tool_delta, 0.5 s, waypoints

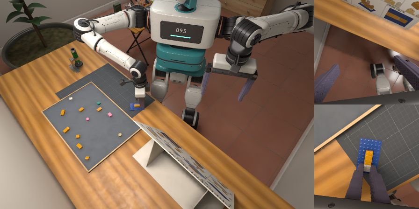R -83 848 639, 0 100 0, -6 0 100, 15. L 246 567 479, 0 100 0, -97 0 24, 128. Base. Camera 1665, 0 80 60, 100 0 0

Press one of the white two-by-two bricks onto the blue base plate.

R500500500500500500512 L500500500 B500500500
